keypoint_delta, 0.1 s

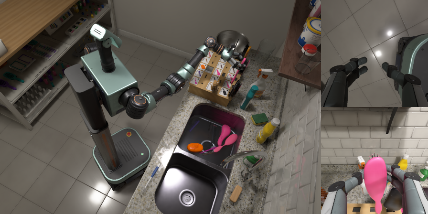R 533 969 959, 87 25 -43, -43 -6 -90, 34, tips 0 -25 145, 12 26 146, -12 27 146. L -372 1808 1143, -1 99 15, 55 13 -83, 32, tips 0 25 145, 12 -24 147, -12 -23 146. Base. Camera 2193, 3 84 55, 100 -4 0

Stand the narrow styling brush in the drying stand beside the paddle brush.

R508524504497482484508492512t500522492i500483495m500483495 L500500500503500496498499503t500500500i500501500m500499500 B500500500
